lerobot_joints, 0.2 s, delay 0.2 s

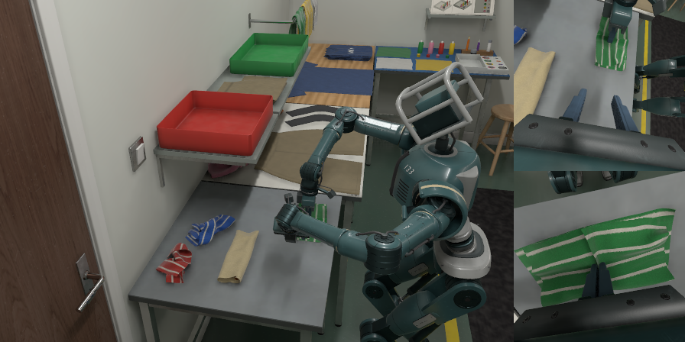R joints 99 16 -111 93 -82 71 -109, 448 -27 14, 1 1 -100, -5 100 1, 2. L joints 112 63 -115 99 -47 64 -66, 459 222 126, 1 -61 -79, -100 -1 0, 46. Torso joints 298. Base. Camera 267 1436 1095, 22 -83 -51, -97 -24 -3
{"right_j1.pos": 99.2, "right_j2.pos": 16.4, "right_j3.pos": -110.8, "right_j4.pos": 93.4, "right_j5.pos": -81.9, "right_j6.pos": 70.9, "right_j7.pos": -108.9, "right_grip.pos": 2, "left_j1.pos": 111.8, "left_j2.pos": 63.1, "left_j3.pos": -115.1, "left_j4.pos": 99.2, "left_j5.pos": -46.9, "left_j6.pos": 64.2, "left_j7.pos": -66.2, "left_grip.pos": 42, "t1.pos": 298.0, "forward.pos": 0.0, "left.pos": 0.0, "turn_left.pos": 0.0}

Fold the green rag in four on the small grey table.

{"right_j1.pos": 99.6, "right_j2.pos": 16.2, "right_j3.pos": -110.4, "right_j4.pos": 93.0, "right_j5.pos": -81.0, "right_j6.pos": 72.2, "right_j7.pos": -109.3, "right_grip.pos": 0, "left_j1.pos": 111.8, "left_j2.pos": 63.1, "left_j3.pos": -115.1, "left_j4.pos": 99.2, "left_j5.pos": -46.9, "left_j6.pos": 64.2, "left_j7.pos": -66.2, "left_grip.pos": 42, "t1.pos": 297.9, "forward.pos": 0.0, "left.pos": 0.1, "turn_left.pos": 0.0}
